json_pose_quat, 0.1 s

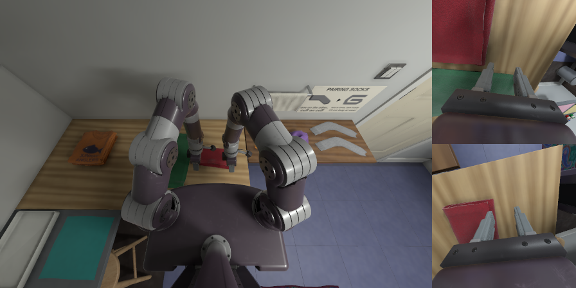R 301 -88 893, -21 -10 -97, -98 5 21, 44. L 312 109 891, -24 7 -97, -97 3 24, 44. Base. Head 0 60. Camera 9 0 1658, 50 0 -87, 0 -100 0
{"right": {"position": [0.301, -0.088, 0.893], "rotation": [0.112, 0.686, -0.717, -0.039], "gripper": 0.044}, "left": {"position": [0.312, 0.109, 0.891], "rotation": [0.063, 0.690, -0.713, -0.108], "gripper": 0.044}, "base": [0.000, 0.000, 0.000], "head": [0.000, 1.049]}

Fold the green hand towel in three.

{"right": {"position": [0.302, -0.089, 0.892]}, "left": {"position": [0.312, 0.108, 0.891]}, "base": [-0.001, 0.004, 0.000]}
